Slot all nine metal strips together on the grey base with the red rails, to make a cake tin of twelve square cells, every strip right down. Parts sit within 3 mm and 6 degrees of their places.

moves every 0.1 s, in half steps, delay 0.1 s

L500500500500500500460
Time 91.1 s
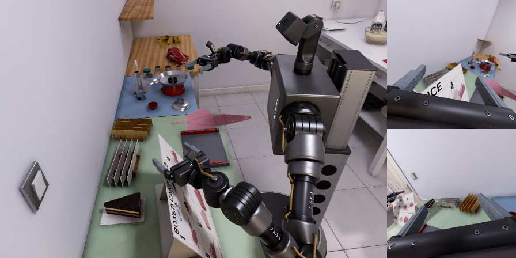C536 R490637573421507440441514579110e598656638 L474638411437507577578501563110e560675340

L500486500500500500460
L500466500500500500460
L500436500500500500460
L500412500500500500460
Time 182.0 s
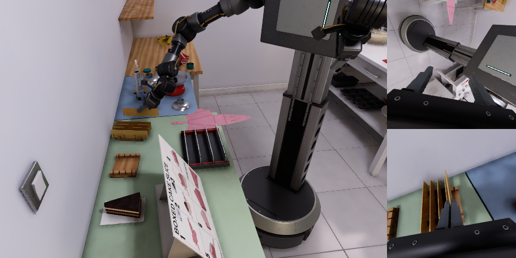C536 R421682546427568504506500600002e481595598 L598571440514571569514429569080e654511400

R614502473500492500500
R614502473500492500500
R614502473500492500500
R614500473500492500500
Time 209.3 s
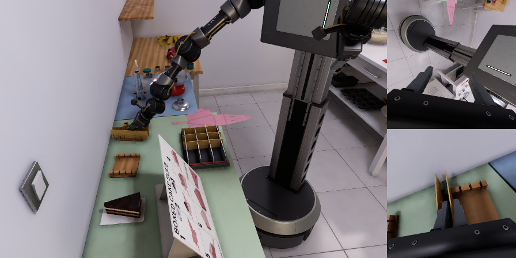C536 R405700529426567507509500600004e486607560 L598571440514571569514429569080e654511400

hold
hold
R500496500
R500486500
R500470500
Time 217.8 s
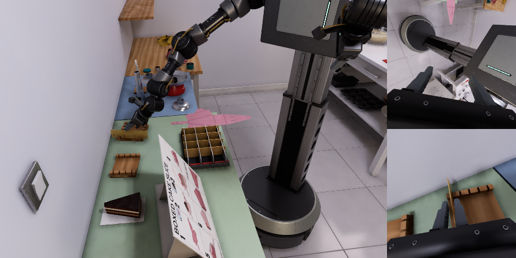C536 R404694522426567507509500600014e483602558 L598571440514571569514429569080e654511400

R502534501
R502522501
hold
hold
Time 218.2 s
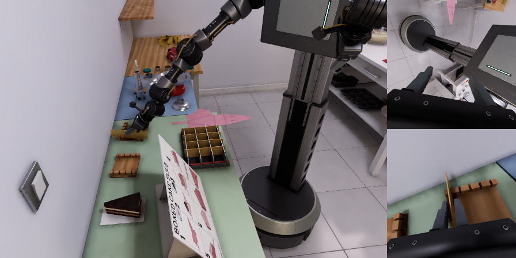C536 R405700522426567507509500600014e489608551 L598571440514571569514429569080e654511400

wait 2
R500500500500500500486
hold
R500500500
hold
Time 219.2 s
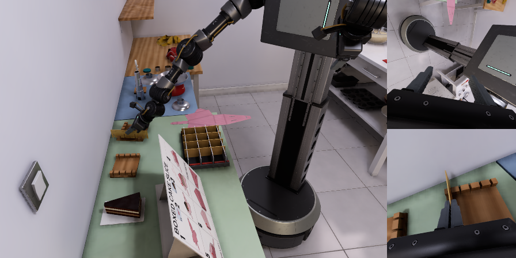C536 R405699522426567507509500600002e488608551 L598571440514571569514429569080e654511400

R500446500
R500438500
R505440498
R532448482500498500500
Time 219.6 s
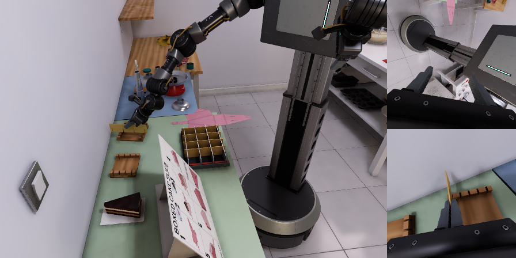C536 R405689522426567507509500600002e481600560 L598571440514571569514429569080e654511400

R566458464500496500500
R594474451500494500500
R606488447500494500500
R611498444500494500500
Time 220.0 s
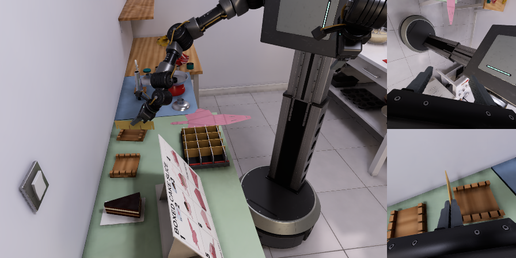C536 R421682514426567504505500600002e478596567 L598571440514571569514429569080e654511400

R610500442500494500500
R613502440500494500500
R612502442500494500500
R612502442500494500500
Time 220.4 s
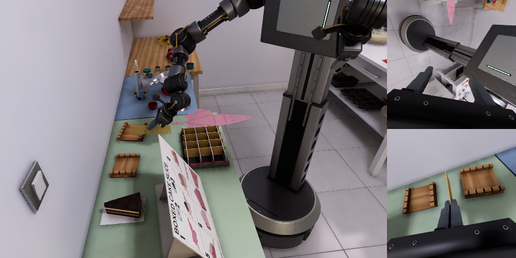C536 R440682504426567501501500600002e480600565 L598571440514571569514429569080e654511400

R611500444500494500500
R611500444500494500500
R612500442500494500500
R610500442500494500500
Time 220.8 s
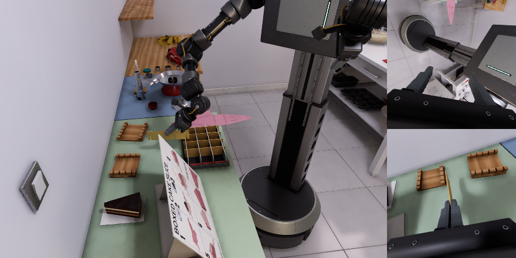C536 R461682493426567498497500600002e488609559 L598571440514571569514429569080e654511400

R610500442499492502500
R611500444499492502500
R611502444500494500500
R609504445500494500500
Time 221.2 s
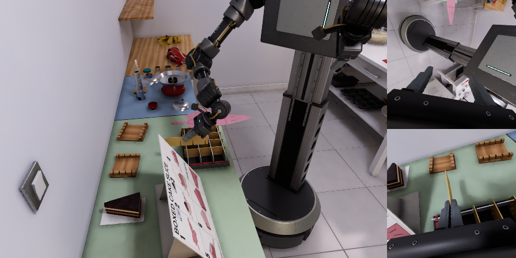C536 R483682482426567494492500600002e498619551 L598571440514571569514429569080e654511400

R601508449500494500500
R577516462
R552522474500496500500
R524516487
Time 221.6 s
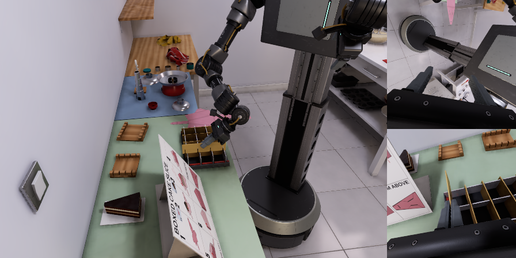C536 R501685473426567492489500599002e510624540 L598571440514571569514429569080e654511400

hold
R500502500
hold
hold
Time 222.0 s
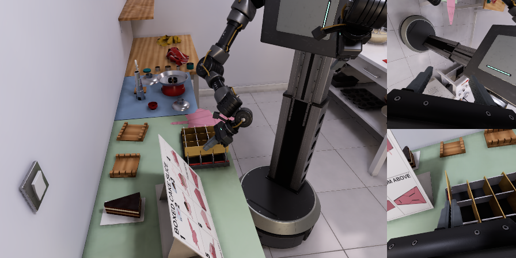C536 R502686472426567491488500599002e511624538 L598571440514571569514429569080e654511400

R501510503
R501522503
R499532502
R500534500
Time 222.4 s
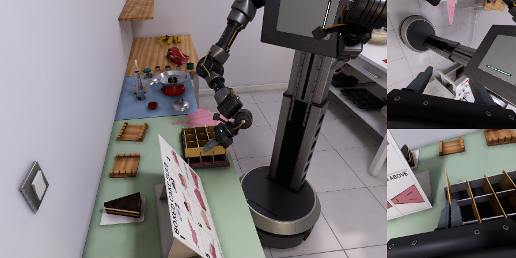C536 R502690472426566491488500599002e511623536 L598571440514571569514429569080e654511400

R500534500
R502532501
R502532501
R502532501
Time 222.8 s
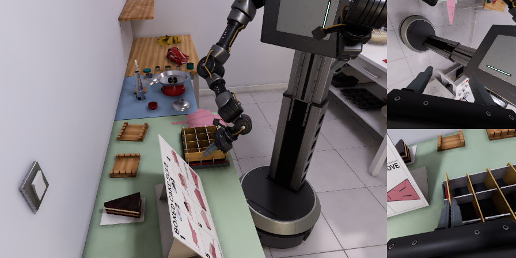C536 R502696472426567491488500599002e512622534 L598571440514571569514429569080e654511400

R499530502
R499524502
hold
hold
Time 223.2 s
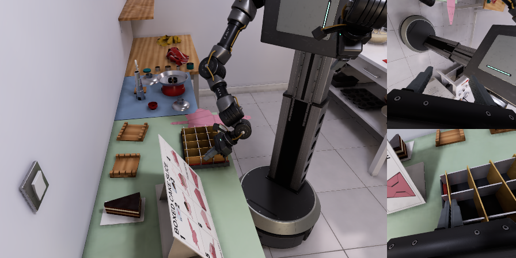C536 R502701472426567491488500599002e514622531 L598571440514571569514429569080e654511400

hold
R501502503500500500512
hold
hold
hold
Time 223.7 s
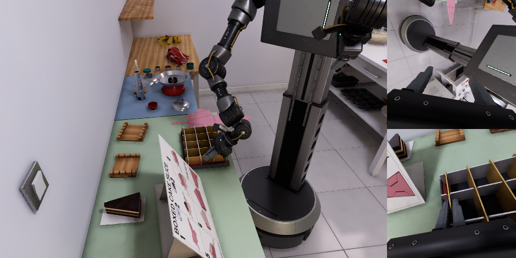C536 R502701472426567491488500599014e514622531 L598571440514571569514429569080e654511400

R501494498
R501482498
R500466500
R497450501
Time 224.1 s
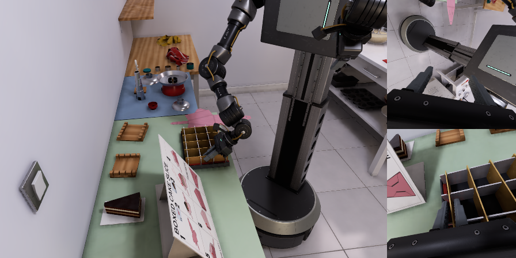C536 R503700472426567491488500599014e513622531 L598571440514571569514429569080e654511400

R500436500
R500426500500500500500
R500422500
R498424499
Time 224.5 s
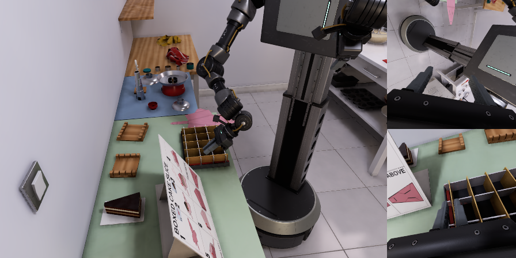C536 R503689472426567491488500599014e511623537 L598571440514571569514429569080e654511400

R498432499
R500450500
R500468500
hold
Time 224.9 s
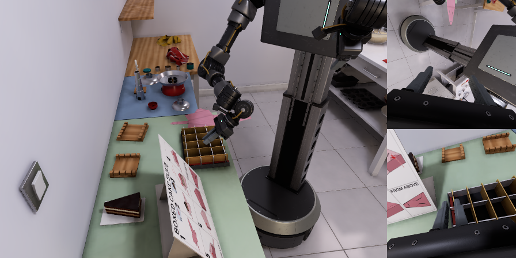C536 R502676472426567491488500599014e513627542 L598571440514571569514429569080e654511400

hold
R500500500
hold
hold
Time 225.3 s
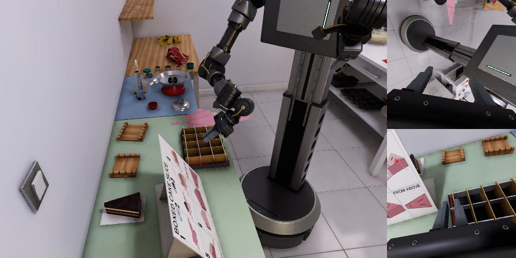C536 R502674472426567491488500599014e513627543 L598571440514571569514429569080e654511400

hold
hold
hold
hold
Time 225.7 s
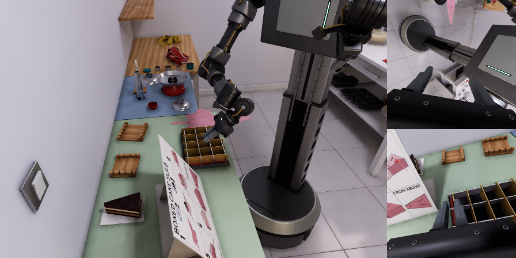C536 R502674472426567491488500599014e513627543 L598571440514571569514429569080e654511400

hold
hold
hold
hold
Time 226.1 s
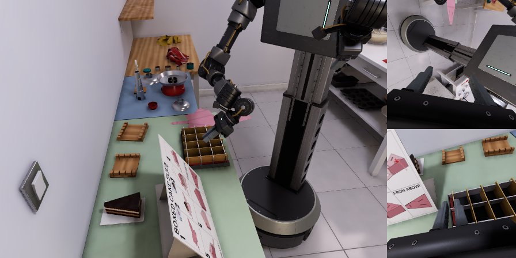C536 R502674472426567491488500599014e513627543 L598571440514571569514429569080e654511400

done
